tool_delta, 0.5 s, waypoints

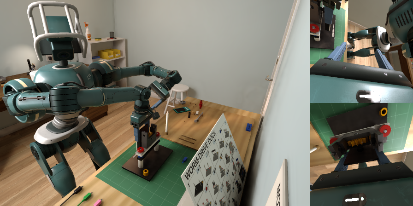R -46 505 731, 1 100 0, -50 1 -86, 69. L -34 425 913, -73 57 -38, -65 -41 64, 86. Base. Camera 637, 1 42 91, 100 -3 0

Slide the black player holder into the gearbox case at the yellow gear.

R509500500500500500490 L500500500500500500500 B500500500
